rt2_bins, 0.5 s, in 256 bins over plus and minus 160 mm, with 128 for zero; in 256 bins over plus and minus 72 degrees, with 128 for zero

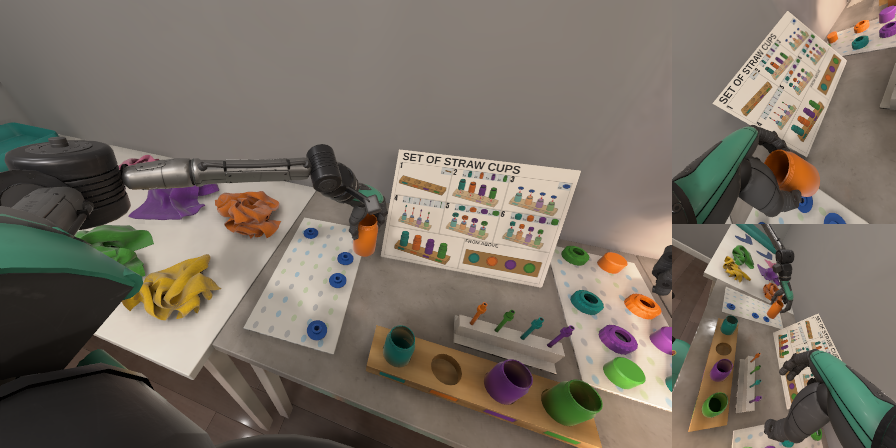R 433 -272 323, 3 0 -100, 38 92 1, 65, tips 15 7 125, 24 87 126, 7 86 125, -10 40 66, -21 39 60. L 515 191 172, 0 0 -100, -92 38 0, 48, tips 15 -14 125, 24 -77 126, 7 -78 125, -10 -42 56, -22 -41 51. Base. Head 28 42. Camera 80 39 614, 64 34 -69, 46 -89 -1

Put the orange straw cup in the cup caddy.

0 128 128 128 128 128 128 83 128 128 128 128 128 128 128 128 128 128 128 128 128 128 128 77 49 153 128 128 128 166 128 128 128 128 128 128 128 128 128 128 128 128 128 128 128 128 128 128 128 128
